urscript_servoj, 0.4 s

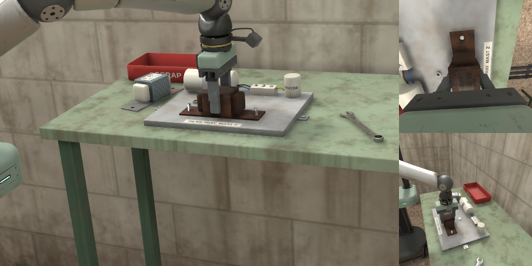R joints -9 55 54 71 -44 74 -119, 549 377 921, 0 0 -100, 0 -100 0, 56. Torso joints 465. Camera 1071 -877 1388, -39 84 -37, 92 39 -8
servoj([-0.1487, 0.9602, 0.9449, 1.2435, -0.7639, 1.2962, -2.0741])
rq_move(125)
set_torso([0.465])

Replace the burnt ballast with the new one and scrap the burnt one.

servoj([-0.1445, 0.9548, 0.9582, 1.2374, -0.7653, 1.3104, -2.0740])
rq_move(150)
set_torso([0.504])
